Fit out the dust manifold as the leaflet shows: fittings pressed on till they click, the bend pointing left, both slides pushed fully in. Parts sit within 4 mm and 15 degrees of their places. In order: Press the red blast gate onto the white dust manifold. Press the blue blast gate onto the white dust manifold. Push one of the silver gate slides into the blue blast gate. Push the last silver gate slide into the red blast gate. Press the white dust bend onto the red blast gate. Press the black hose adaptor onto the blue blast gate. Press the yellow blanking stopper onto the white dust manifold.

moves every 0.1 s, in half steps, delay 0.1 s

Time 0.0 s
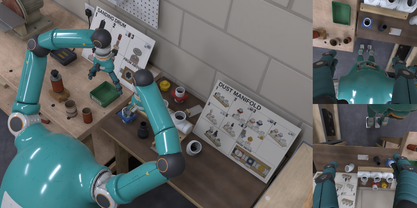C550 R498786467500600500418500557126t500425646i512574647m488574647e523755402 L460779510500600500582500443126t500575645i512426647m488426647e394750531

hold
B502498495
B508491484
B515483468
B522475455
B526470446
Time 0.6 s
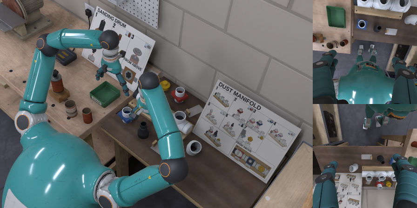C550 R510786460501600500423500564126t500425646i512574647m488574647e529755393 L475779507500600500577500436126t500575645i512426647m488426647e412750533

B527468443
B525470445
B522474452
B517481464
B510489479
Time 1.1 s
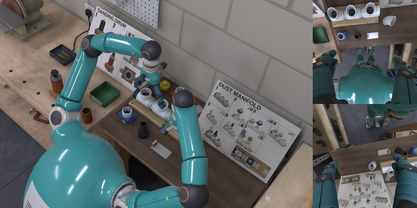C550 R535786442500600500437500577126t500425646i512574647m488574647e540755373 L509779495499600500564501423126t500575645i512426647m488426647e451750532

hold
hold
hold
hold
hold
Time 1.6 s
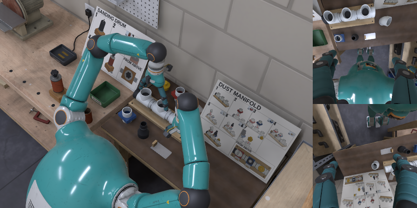C550 R535786441501600500437500578126t500425646i512574647m488574647e541755372 L510779494500600500563500422126t500575645i512426647m488426647e453750532

hold
hold
L507514518500506500500t500497500i500503500m500503500
L517530537500512500500t500489500i500511500m500511500
L526546557500518500500t500488500i500512500m500512500
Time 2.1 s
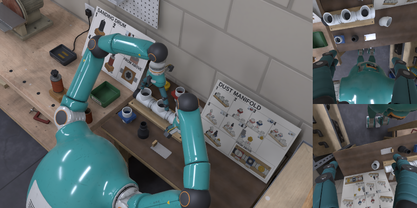C550 R535786441500600500437500578126t500425646i512574647m488574647e541755372 L512782498500600500559500419124t500571646i512430647m488430647e454752535

L531556569502522500500t500489500i500511500m500511500
L535562577502526500500t500492500i500511500m500511500
L537564581502528500500t500494500i500511500m500511500e507542536
L537566583502526500500t500495500i500511500m500511500e507540532
L537568583502526500500t500494500i500511500m500511500e507542530
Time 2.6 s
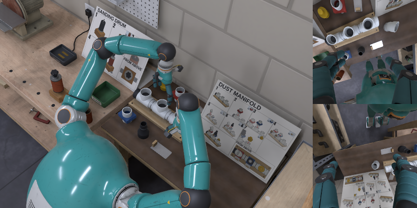C550 R535786441500600500437500578126t500425646i512574647m488574647e541755372 L521799519499600501538502408092t500557646i512448647m488448647e456764545

L537568583500528500500t500493500i500510500m500510500
L537566583502528500500t500492500i500504500m500504500
L537566583502526498500t500492500i500504500m500504500
L537566583502526498500t500491500
L537566583502528500500t500496500i500507500m500507500
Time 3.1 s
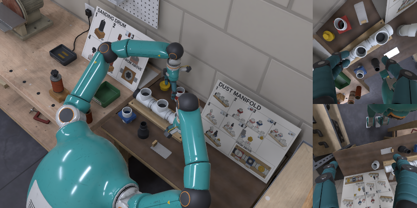C550 R535786441500600500437500578126t500425646i512574647m488574647e541756372 L532818542500600502514502401072t500546646i512457647m488457647e460776551

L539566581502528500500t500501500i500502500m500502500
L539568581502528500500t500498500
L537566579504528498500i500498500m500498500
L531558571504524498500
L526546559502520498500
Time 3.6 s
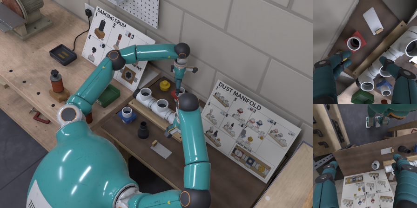C550 R535786441501600500437500578126t500425646i512574647m488574647e541756372 L541835563500600503488503401067t500543646i512459647m488459647e468788552

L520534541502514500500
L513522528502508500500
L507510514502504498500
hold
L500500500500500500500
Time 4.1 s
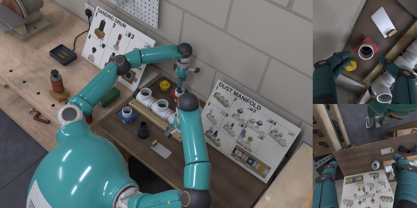C550 R535786441500600500437500578126t500425646i512574647m488574647e541756372 L544841570501600504481504402067t500543646i512459647m488459647e472792550

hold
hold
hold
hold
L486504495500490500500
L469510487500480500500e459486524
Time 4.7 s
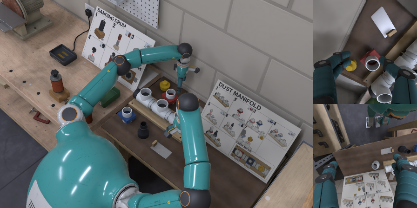C550 R535786441500600500437500578126t500425646i512574647m488574647e541756372 L544841570501600504482504402067t500543646i512459647m488459647e471792551

L457514484500474500500e447486530
L453514482498472500500
L461514485498476500500
L476512491500484500500
L490530496
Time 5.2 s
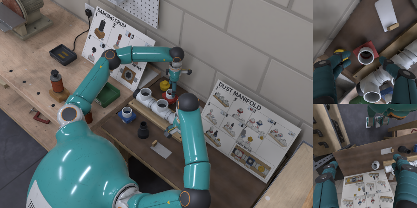C550 R535786441500600500437500578126t500425646i512574647m488574647e541755372 L534844566500600504504504400067t500543646i512459647m488459647e459790558

L498546500
L500542500498500500500
L500530498
L500514500
L500504500
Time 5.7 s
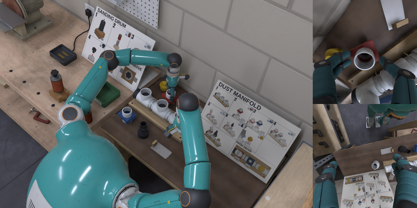C550 R535786441500600500437500578126t500425646i512574647m488574647e541755372 L533854565500600503506503400067t500543646i512459647m488459647e459794559

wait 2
Lt500496500i500504500m500504500
Lt500495500i500505500m500505500
hold
Lt500495500i500505500m500505500
Lt500495500i500505500m500505500
Lt500495500i500505500m500505500
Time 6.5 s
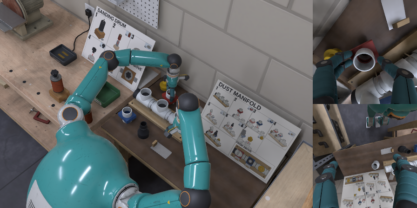C550 R535786441500600500437500578126t500425646i512574647m488574647e541755372 L533854565500600503506503400057t500538646i512463647m488463647e459794559

Lt500494500i500505500m500505500
Lt500494500i500506500m500506500
Lt500494500i500506500m500506500
Lt500494500i500506500m500506500
Lt500497499i500502499m500501499
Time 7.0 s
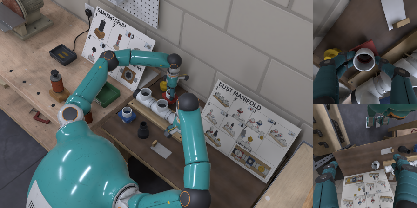C550 R535786441500600500437500578126t500425646i512574647m488574647e541755372 L533854565500600503506503400042t500530647i512471647m488471647e459794559

Lt500485495i500510497m500510497
Lt500473490i500520494m500520494
Lt500466485i500527491m500527491
L500496500
L498478500500496500500t500467485i500527491m500527491
L496456500500488500500
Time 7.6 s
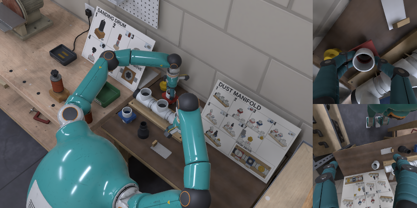C550 R535786441500600500437500578126t500425646i512574647m488574647e541755372 L533854565500600503506503400038t500527645i512472647m488472646e459794559

L488440498500470500500
L482434497500450500500
L476436495500438500500
L472440495500432502500
L468444493500430502500e478464495
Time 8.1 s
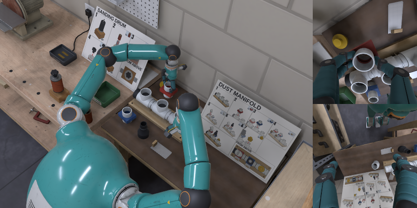C550 R535786441500600500437500578126t500425646i512574647m488574647e541755372 L528837565499600503545503411038t500527645i512471647m488472646e455785558

L466448493500430500500e472464497
L464452491500430500500
L460456491498430500500
L456466490498430500500
L452472490500430500500
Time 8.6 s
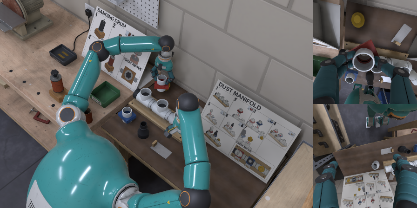C550 R535786441500600500437500578126t500425646i512574647m488574647e541755372 L518824562497600501591503458038t500527645i512471647m488472646e445778559

L448482488500430502500
L446492488498432502500e448486504
L450498490498440500500
L456502490500450500500
L468504491500462500500
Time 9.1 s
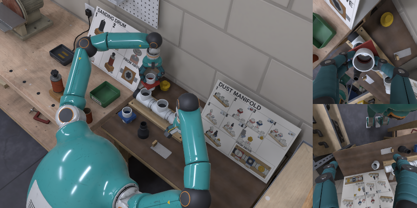C550 R535786441500600500437500578126t500425646i512574647m488574647e541755372 L504821559497600499598503518038t500527645i512471647m488472646e432775560

L480504495500476500500
L492502498498488502500
L498500500
hold
hold
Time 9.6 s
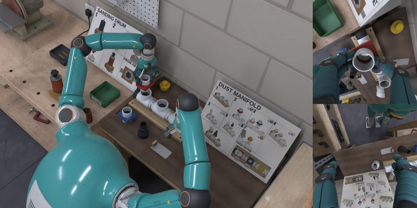C550 R535786441500600500437500578126t500425646i512574647m488574647e541755372 L500822558496600498594504533038t500527645i512471647m488472646e429775560

hold
L504514500502502500500
L508528502502504502500
L506528502
L502520500
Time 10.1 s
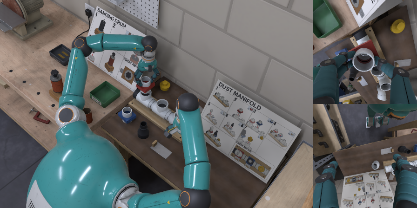C550 R535786441500600500437500578126t500425646i512574647m488574647e541755372 L501826558495600499595505531038t500527645i512471647m488472646e430777561

L500520500
L500524500
L500530500
L500534500
L500534500
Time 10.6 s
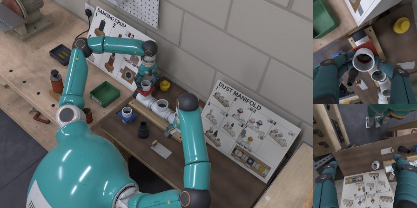C550 R535786441500600500437500578126t500425646i512574647m488574647e541755372 L501833558495600499595505532038t500527645i512471647m488472646e430779562

L498530500t500468486i500528490
L498532502500500502500i500527491
hold
hold
hold
L498510500
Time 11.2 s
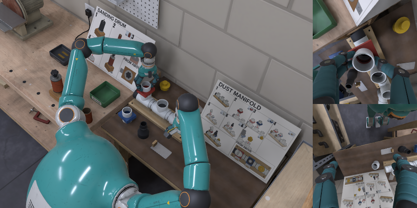C550 R535786441500600500437500578126t500425646i512574647m488574647e541755372 L502834558497600500595503532038t500526644i512471646m488471646e430780562

L498494500e502492496
L498492500e502490496
hold
hold
hold
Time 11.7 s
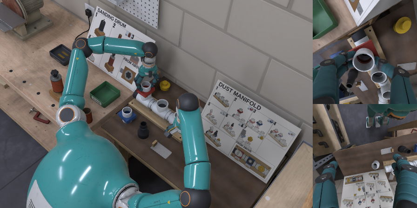C550 R535786441500600500437500578126t500425646i512574647m488574647e541755372 L501834558495600500595505531038t500527645i512472646m488472646e430779562

L500498500t500475490i500520494m500520494
L500500500t500491498i500507499m500507499
Lt500501500i500499500m500499500
Lt500502500i500498500m500498500
Lt500503500i500497500m500497500
Lt500503500i500496500m500496500
Lt500511500i500490500m500490500
Li500492500m500491500
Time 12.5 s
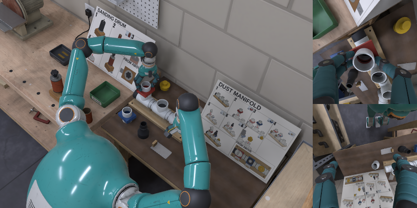C550 R535786441500600500437500578126t500425646i512574647m488574647e541755372 L501834558495600500595505532050t500533645i512466647m488466647e430779562

Lm500494500
hold
L500486500
L500464500
L491446484500508500500
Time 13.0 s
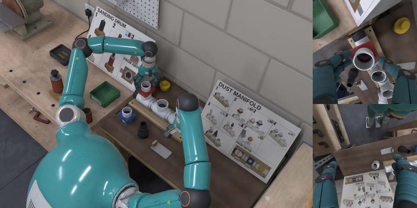C550 R535786441500600500437500578126t500425646i512574647m488574647e541755372 L501830558495600500595505532063t500541645i512461647m488460647e430778561

L479438463500522500500
L460462441500536500500
L443504428498546500500
L435542432498548500500e446510504
L436566444498544498500
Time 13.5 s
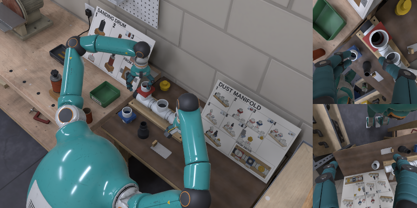C550 R535786441500600500437500578126t500425646i512574647m488574647e541755372 L490826543496600501600504498064t500541645i512461647m488460647e421776561

L442574458498536500500
L453568468498530500500
L465552477498522500500
L475536485498516500500
L486520493
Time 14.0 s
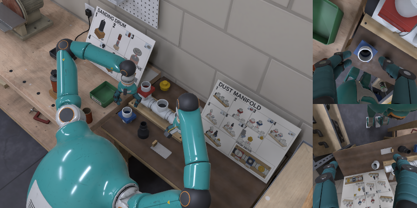C550 R535786441500600500437500578126t500425646i512574647m488574647e541755372 L478842535497600501596503472064t500541645i512461647m488460647e411782562

L496508498
hold
L500500500
hold
hold
L504510494500502500500
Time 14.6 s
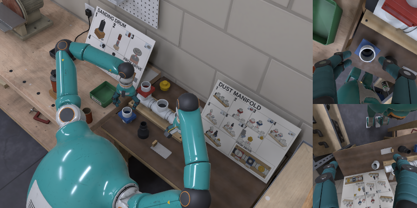C550 R535786441500600500437500578126t500425646i512574647m488574647e541755372 L477843535497600501596503472064t500541645i512461647m488460647e411782562

L508520490
L506536494
L502548498
L500544500e508506502
L500530500
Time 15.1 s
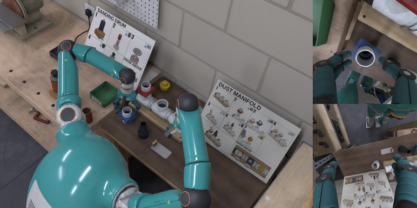C550 R535786441500600500437500578126t500425646i512574647m488574647e541755372 L478852533497600501596504471064t500541645i512461647m488460647e414784564

L500514500500502500500
hold
hold
Lt500496500i500504500m500504500
Lt500495500i500505500m500505500
Li500505500m500505500
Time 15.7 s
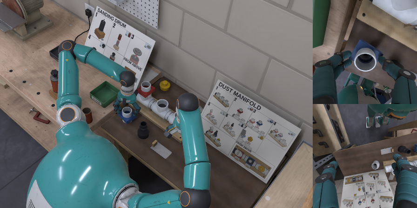C550 R535786441500600500437500578126t500425646i512574647m488574647e541755372 L478854533497600501595504470059t500539645i512463647m488463647e414784564

Lt500495500i500505500m500505500
Lt500495500i500505500m500505500
Li500505500m500505500
Lt500496500i500505500m500505500
Lt500495500i500505500m500505500
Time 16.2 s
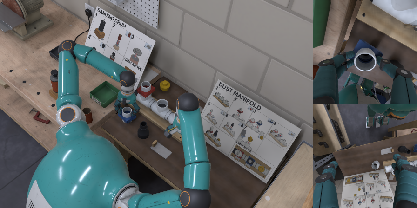C550 R535786441500600500437500578126t500425646i512574647m488574647e541755372 L478854533497600501595504470046t500533645i512470647m488470647e414784564

Lt500501500i500505500m500506500
Li500501500m500506500
Lt500493499i500504499m500504499
Lt500478494i500513496m500512496
Lt500467488i500522493m500520493
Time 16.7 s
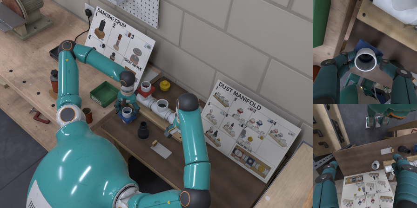C550 R535786441500600500437500578126t500425646i512574647m488574647e541755372 L478854533497600501595504470041t500531645i512473647m488473647e414784564

Lt500466486i500525491m500524491
L500496500i500527490m500526490
L504478498500502500500
L508458498500506500500m500526491
L520442495500524500500
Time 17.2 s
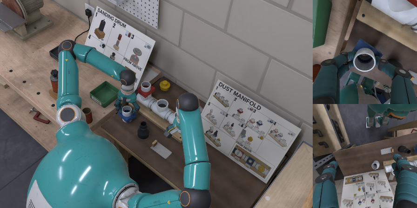C550 R535786441500600500437500578126t500425646i512574647m488574647e541755372 L479849533497600501595504468038t500529645i512473646m488474646e414783563

L534432493500542500500
L546432492500554500500
L554438492500562500500e552472490
L560442496500566500500
L564444500500566500500
